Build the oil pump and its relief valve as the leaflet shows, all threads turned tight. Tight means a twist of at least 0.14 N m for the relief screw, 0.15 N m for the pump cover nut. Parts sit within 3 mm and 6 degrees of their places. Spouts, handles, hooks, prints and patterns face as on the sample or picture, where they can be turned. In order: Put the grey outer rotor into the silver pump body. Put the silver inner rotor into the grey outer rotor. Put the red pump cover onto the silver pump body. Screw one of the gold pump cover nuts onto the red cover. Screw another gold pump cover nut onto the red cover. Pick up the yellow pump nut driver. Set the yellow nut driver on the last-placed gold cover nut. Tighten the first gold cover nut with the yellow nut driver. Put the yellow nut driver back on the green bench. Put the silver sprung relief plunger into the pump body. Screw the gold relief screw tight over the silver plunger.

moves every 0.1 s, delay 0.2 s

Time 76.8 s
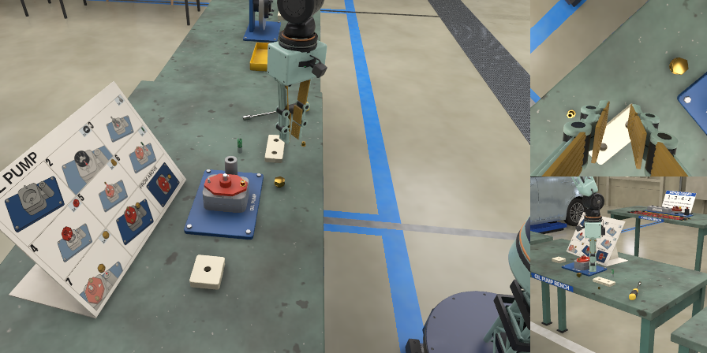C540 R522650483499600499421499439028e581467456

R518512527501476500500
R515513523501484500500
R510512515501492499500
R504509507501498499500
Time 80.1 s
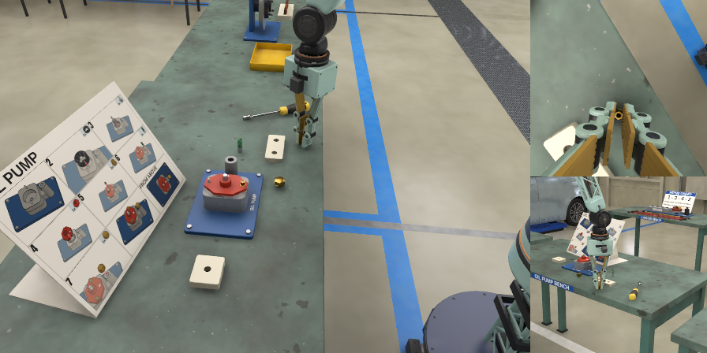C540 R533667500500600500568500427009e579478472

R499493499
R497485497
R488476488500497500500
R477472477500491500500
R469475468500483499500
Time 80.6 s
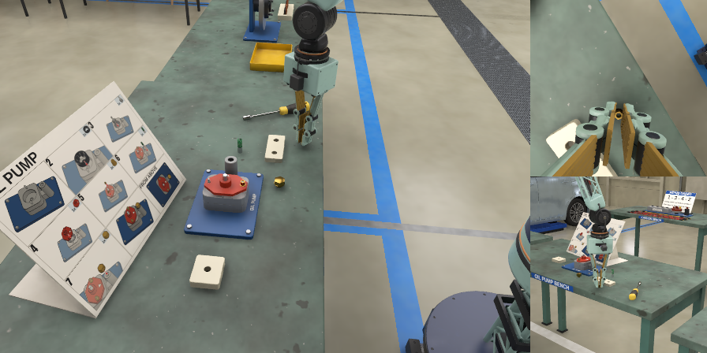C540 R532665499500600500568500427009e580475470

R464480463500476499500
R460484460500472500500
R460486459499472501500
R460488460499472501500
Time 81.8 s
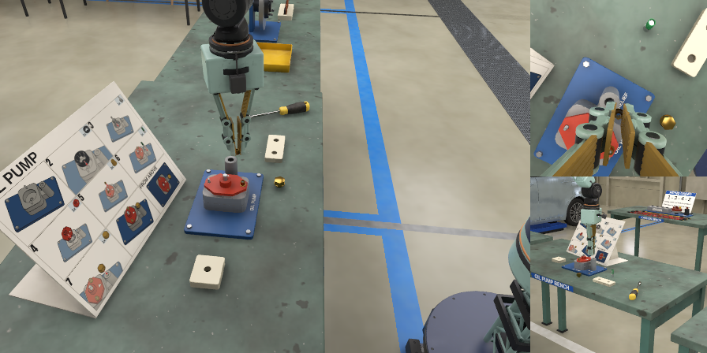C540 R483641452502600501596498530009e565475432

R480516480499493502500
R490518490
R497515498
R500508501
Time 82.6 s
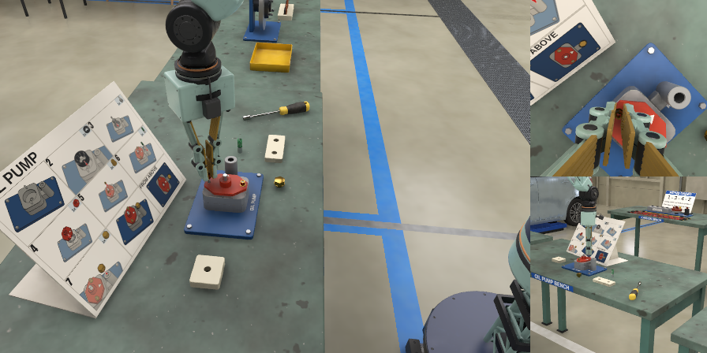C540 R469648438500600501586500551009e557485425

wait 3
R500502500
R500504500
R500505500
R501505500
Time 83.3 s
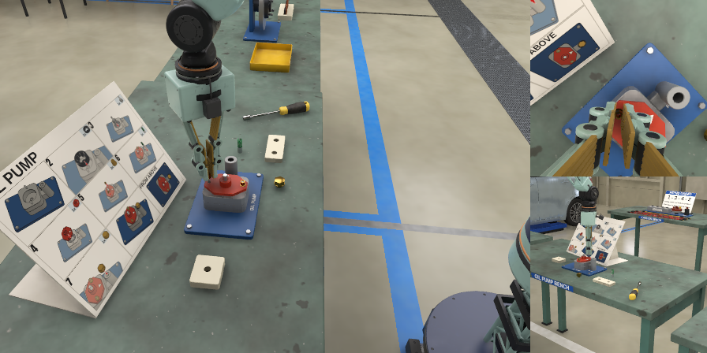C540 R469648438500600501586500551009e556485425

R500505500
R500506500
R500505500
R500500500
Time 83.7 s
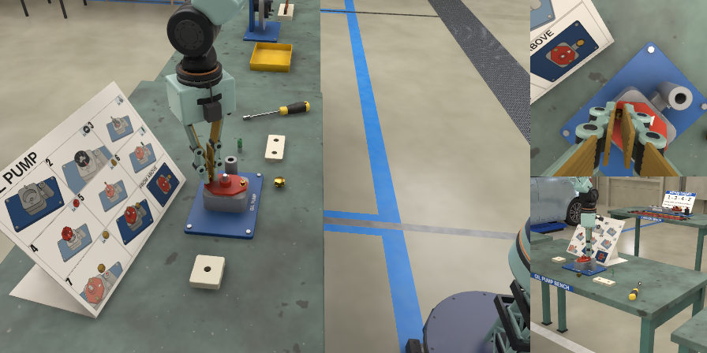C540 R469650438500600501586500551009e556486425

hold
hold
hold
hold
hold
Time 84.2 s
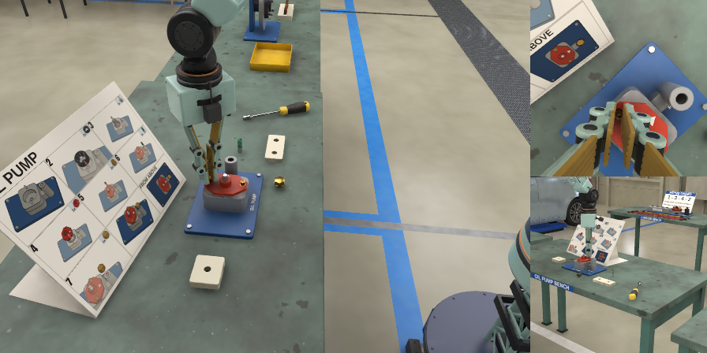C540 R469650438500600501586500551009e556486425

R500500500500517500500
R500500500500535500500
R500500500500540500500
R500500500500540500500
R500500500500540500500
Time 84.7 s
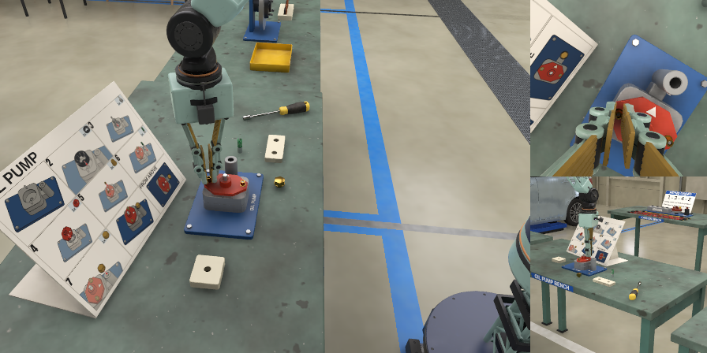C540 R469650438500600501597500526009e555486425

R500500500500540501500
R500500500500541501500
R500500500500541500500
R500500500500540500500
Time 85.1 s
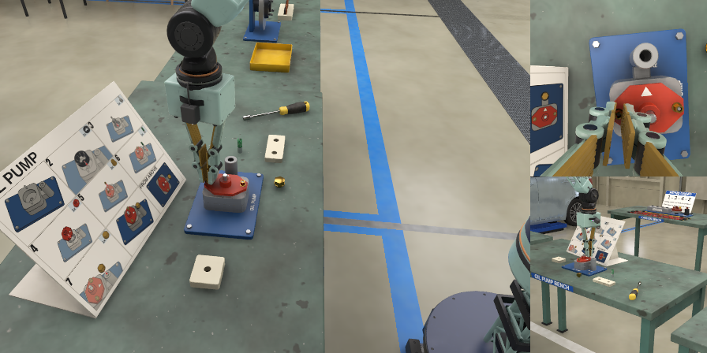C540 R469650438500600501591501458009e556486425

R500500500500540500500
R500500500499540500500
R500500501499540500500
R500500500500540501500
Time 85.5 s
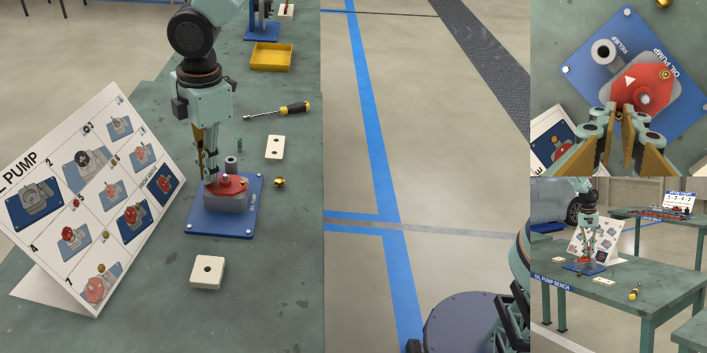C540 R469650438500600501549501413009e555486425

R500500500501541500500
R500500500500540500500
R500500500499540500500
R500500501500540501500
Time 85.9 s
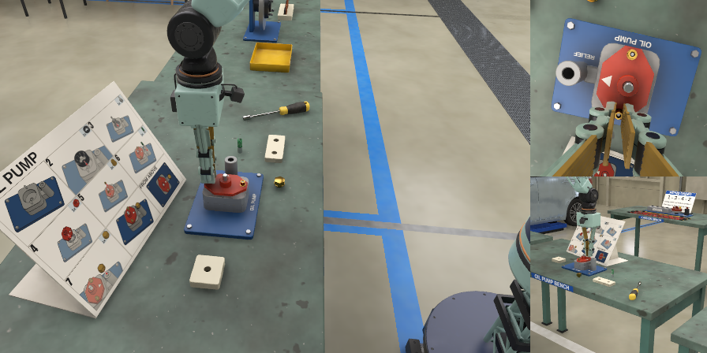C540 R469650438500600501488501401009e556486425

R500500501500541500500
R500500500500541500500
R500500500500540500500
R500500500500540500500
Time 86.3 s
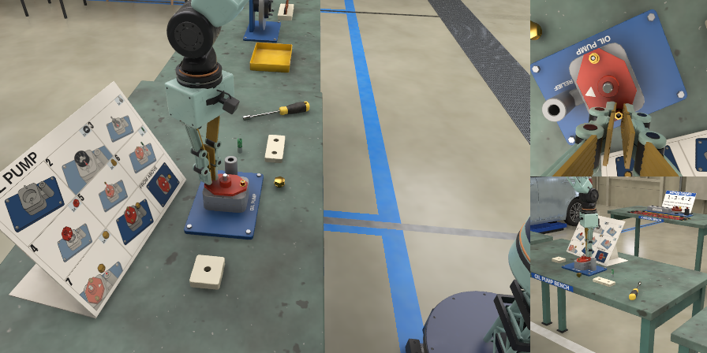C540 R469650438500600501438500421009e555486425

R500500501500540501500
R500500501500540501500
R500500501500541500500
R500500500500541500500
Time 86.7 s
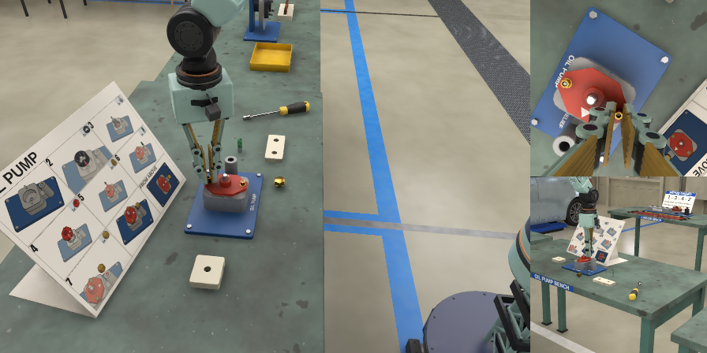C540 R469650438500600500402500480009e555486425

R500500500500540500500
R500500501500540500500
R500500501500540500500
R500500501500540501500
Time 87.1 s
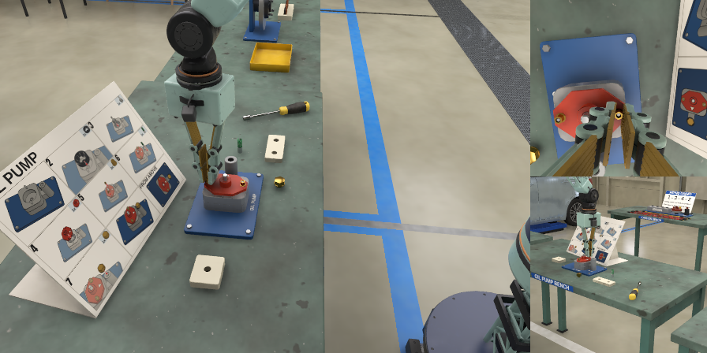C540 R469650438500600500409500542009e555487425

R500500500500541501500
R500500500500541500500
R500500500500540500500
R500500501500530500500
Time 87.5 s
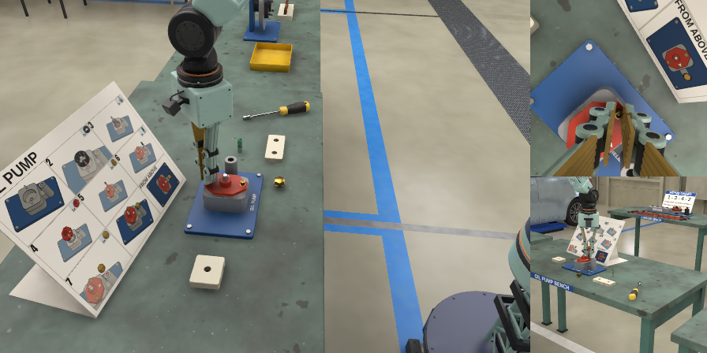C540 R469650438499600500444500583009e556486425

R500500501500514500500
hold
hold
R500500500500500500510
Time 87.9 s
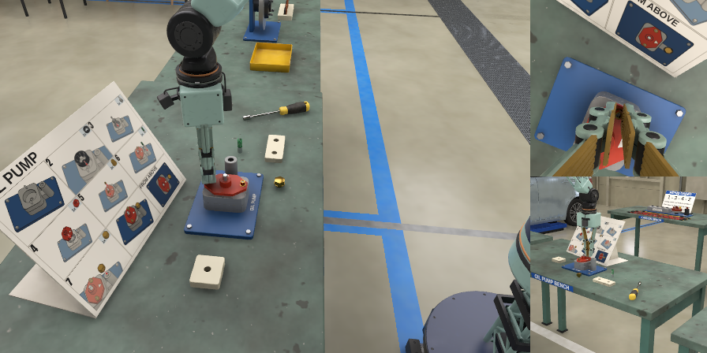C540 R469650438500600500485500599009e555486425

R500500500500500500504
hold
hold
R500500500500497500500
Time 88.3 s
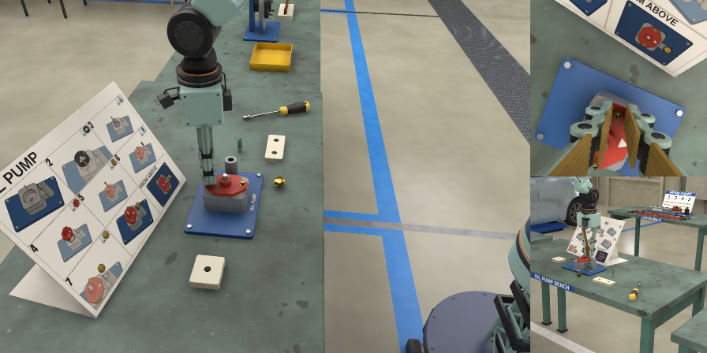C540 R469650438500600500485500599015e555486425

R500500500500482500500
R500500500500467500500
R500500500500461500500
R500500500500460500500
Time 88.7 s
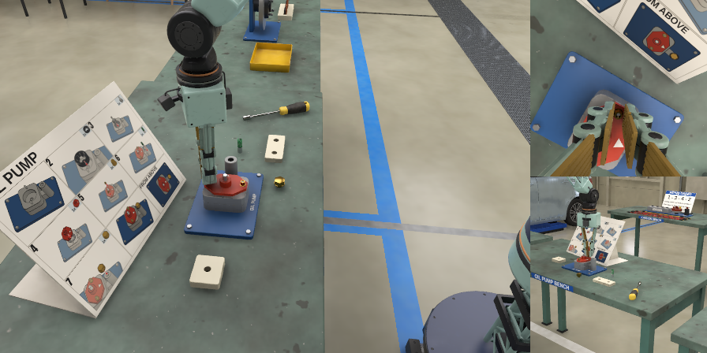C540 R469650438500600500467500594013e555486425

R500500500500460500500
R500500500500460500500
R500500500500460500500
R500500500500460500500
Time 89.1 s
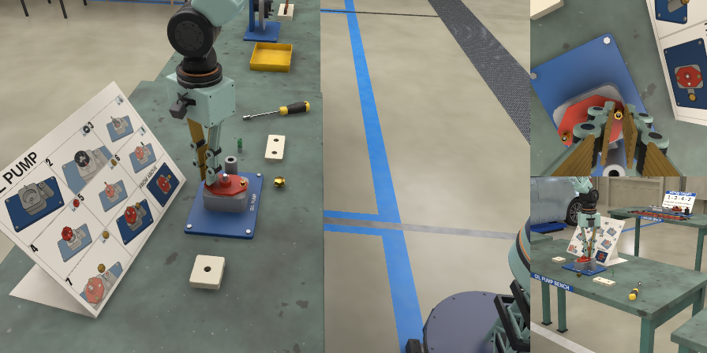C540 R469650438500600500418500557013e555486425

R500500500500460500500
R500500500501460500500
R500500500501460500500
R500500500500460500500
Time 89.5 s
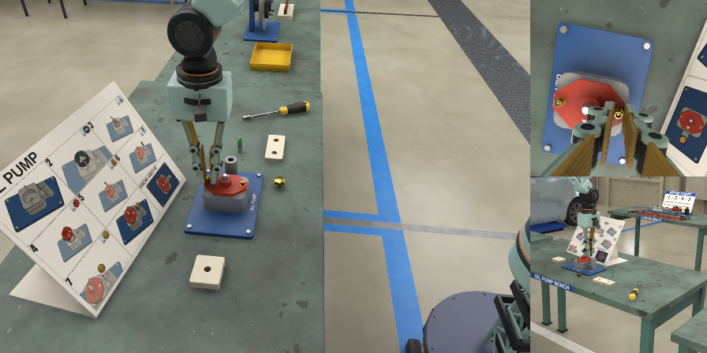C540 R469650438500600500400500499013e556486425

R500500501500460499500
R500500500500461499500
R500500499500460500500
R500500500500460500500
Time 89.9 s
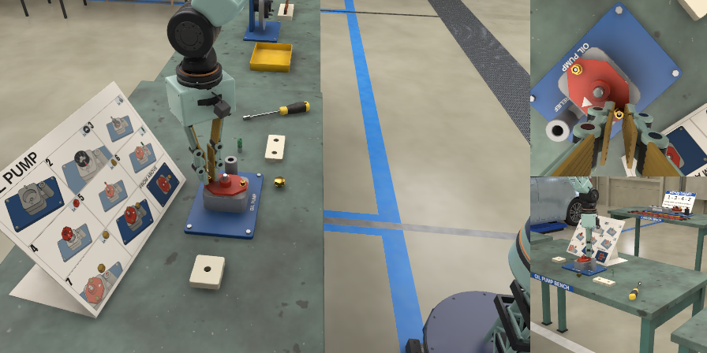C540 R469650438500600500415500448013e555486425

R500500500500461500500
R500501500500461500500
R500500500500460500500
R500500500500460500500
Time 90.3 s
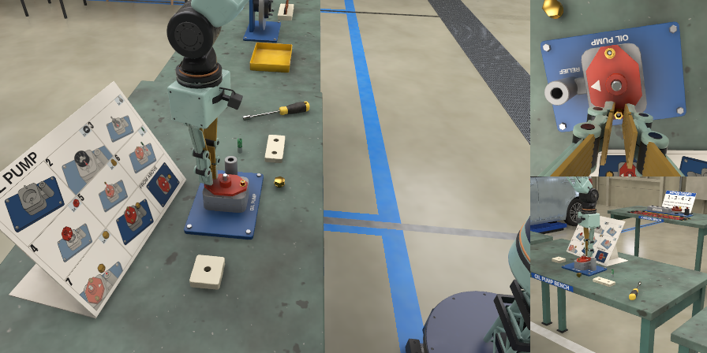C540 R469651438500600500468500405013e555486425

R500500500500460500500
R500500500500460500500
R500500500500461500500
R500500500500461500500
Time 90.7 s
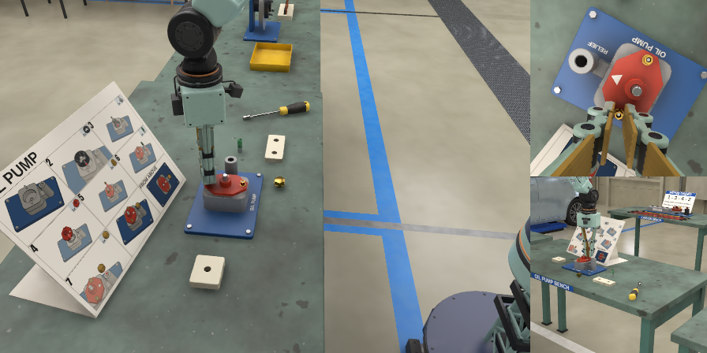C540 R469651438500600500529500404013e556486425

R500500500500460500500
R500500500501460500500
R500500500501460500500
R500500500500460499500
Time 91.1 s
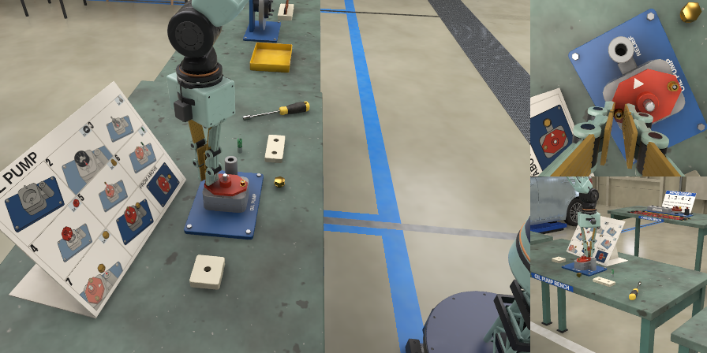C540 R469651438500600500579500439013e556486425

R500500501500460499500
R500500500500460500500
R500499500500460500500
R500500500500461500500
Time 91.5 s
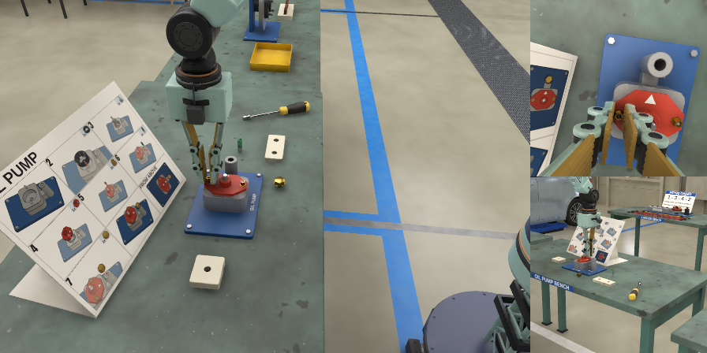C540 R469651438500600500599500489013e555487425

R500501500500460500500
R500500500500465500500
R500499500500481500500
hold
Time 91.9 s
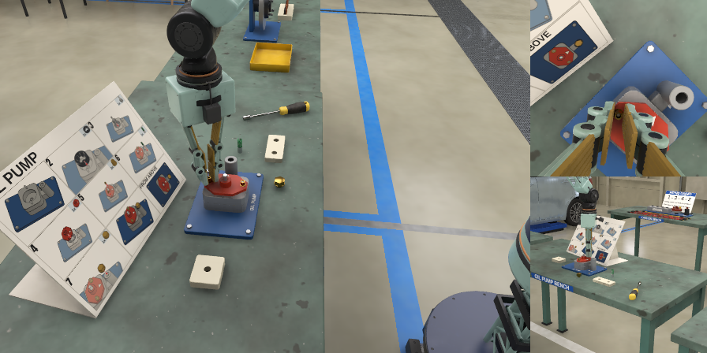C540 R469651438500600500587500549013e555487425

hold
hold
R500501500500500500487
hold
R500500500
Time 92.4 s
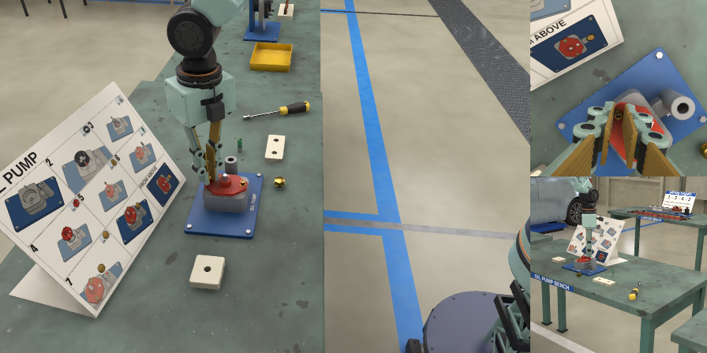C540 R469650438500600500578500563013e556486425

hold
R500500500500505500500
R500500500500521500500
R500500500500535500500
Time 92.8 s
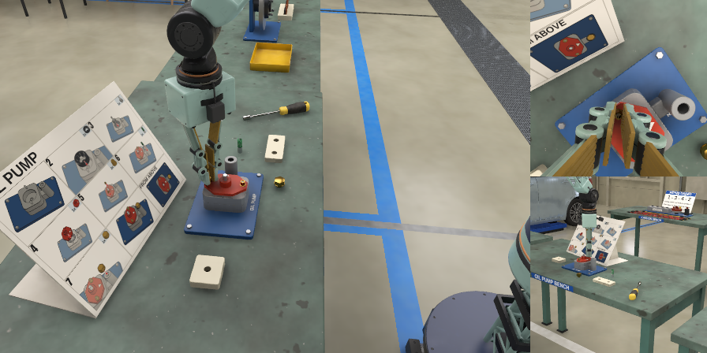C540 R469651438500600500578500563009e555486425

R500500500500539500500
R500500500500540500500
R500500500500540500500
R500500500500540500500
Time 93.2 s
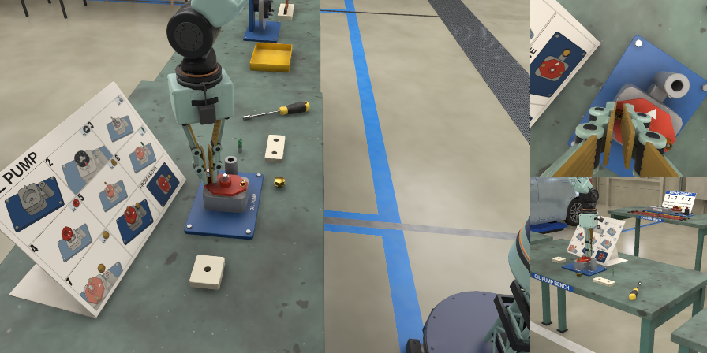C540 R469651438500600500597500523009e555487425

R500500500500540501500
R500500500500539501500
R500500500500539500500
R500500500500540499500
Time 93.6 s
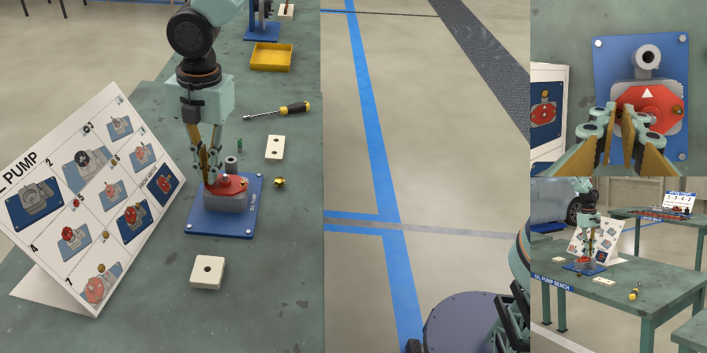C540 R469651438500600500595500469009e555486425

R500500500500540500500
R500500500500540501500
R500500500500540501500
R500500500500540500500
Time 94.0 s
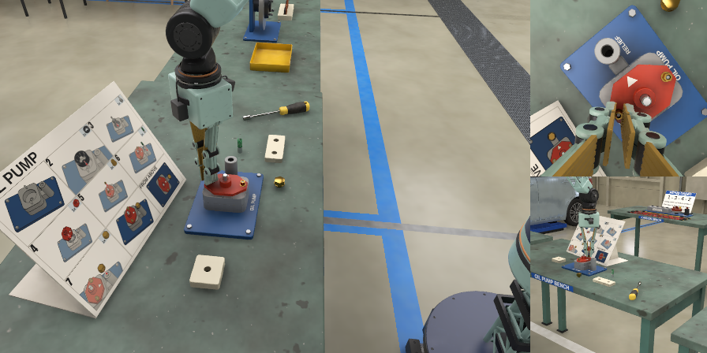C540 R469651438501600501560500420009e555487425

R500500500500540500500
R500500500500540500500
R500500501500539500500
R500500501500540501500
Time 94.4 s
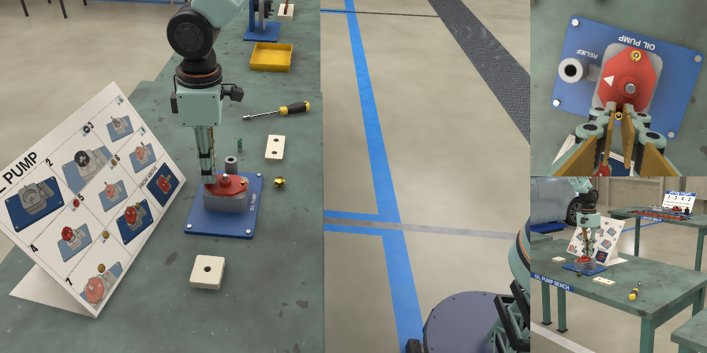C540 R469651438500600501494501400009e555487425

R500500501500540501500
R500500500500540500500
R500500500500540500500
R500500501500540500500
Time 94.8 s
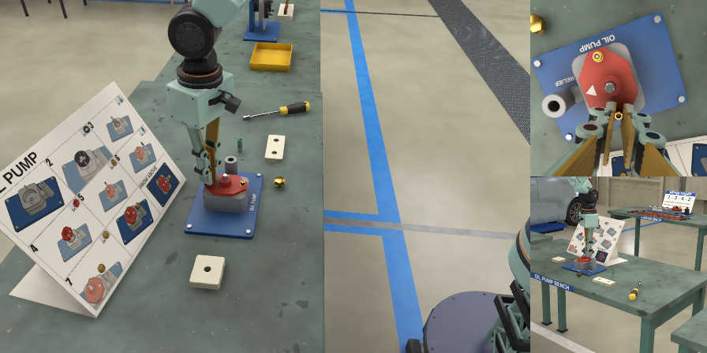C540 R469651437500600501444500417009e556486425

R500500501500540501500
R500500501500540500500
R500500501500540500500
R500500501500540500500
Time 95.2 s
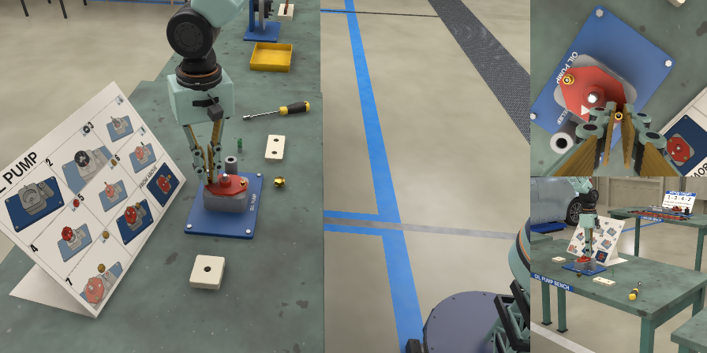C540 R469651437500600500406500465009e555487425

R500500501500540501500
R500500501500540501500
R500500501500540500500
R500500501500540500500
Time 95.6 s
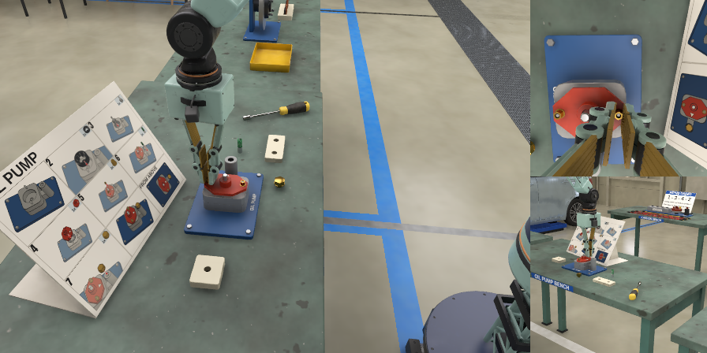C540 R469651437500600500404500527009e555487425

R500500501500540500500
R500500501500539500500
R500500501500540500500
R500500500501532500500
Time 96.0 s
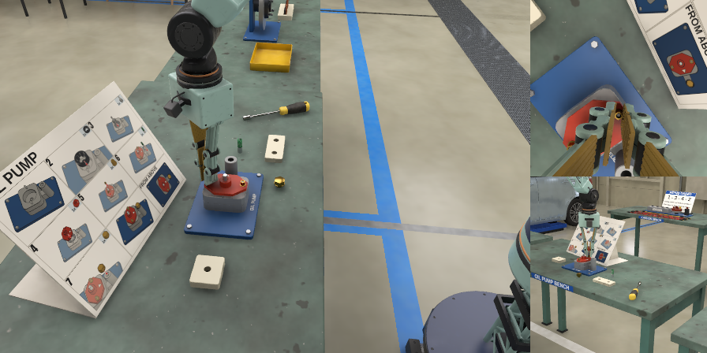C540 R469651438500600500443500582009e555487425

R500500500501516500500
R500500501500504500500
hold
hold
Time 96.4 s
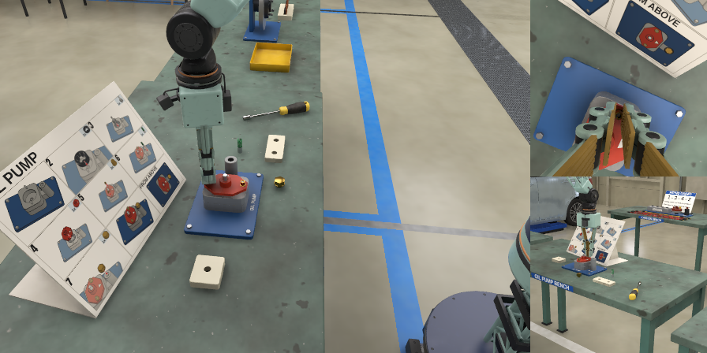C540 R469651438500600501485499599009e555487425

R500500500
hold
hold
hold
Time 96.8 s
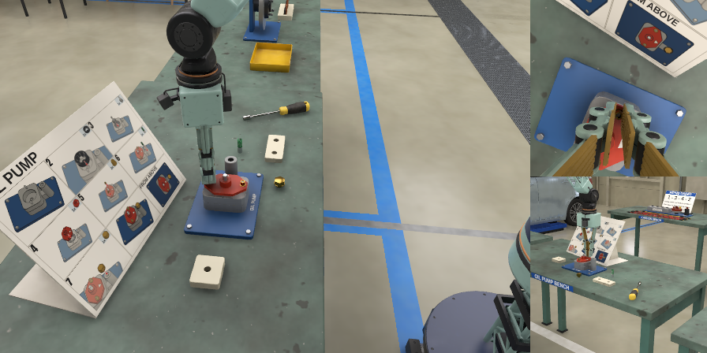C540 R469651438500600500485500599009e555487425

R500500500500500500510
R500500500500500500504
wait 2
R500500500500495500500
R500500500500480500500
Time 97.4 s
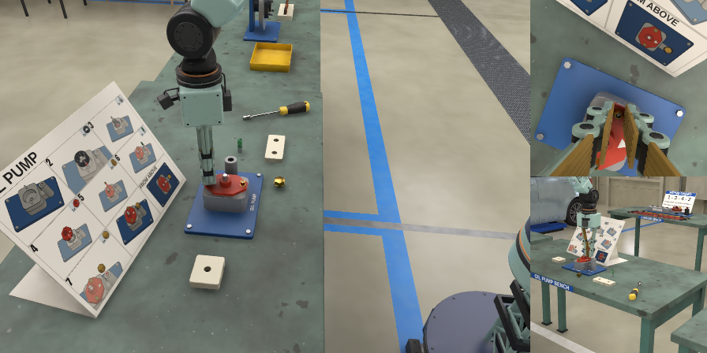C540 R469651438500600500485500599013e555487425

R500500500500467500500
R500500500500462500500
R500500500500460500500
R500500500500460500500
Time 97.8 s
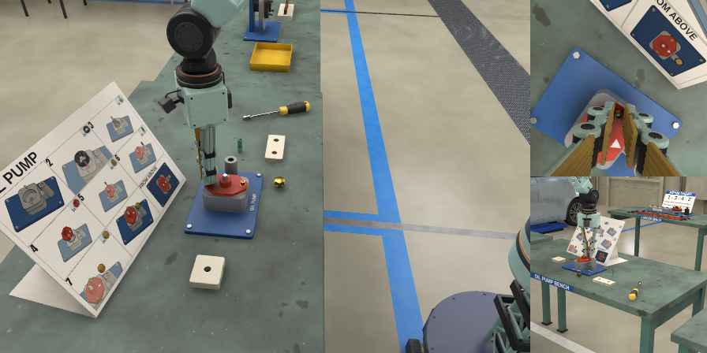C540 R469651438500600500458500591013e555487425

R500500500500460500500
R500500500500460500500
R500500500500460500500
R500500500500460500500
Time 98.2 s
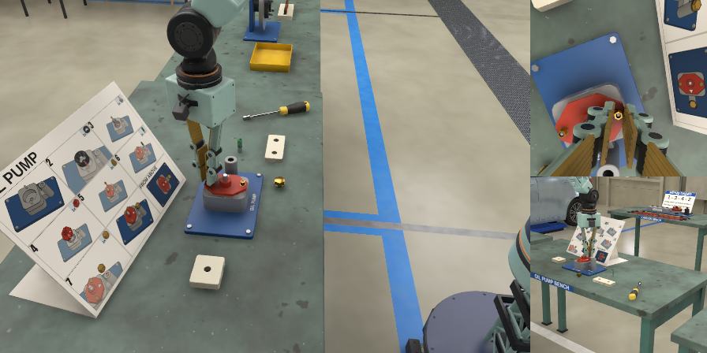C540 R469651438500600500413500550013e555487425

R500500500500460500500
R500500500500460500500
R501500500500461500500
R501500500500460500500
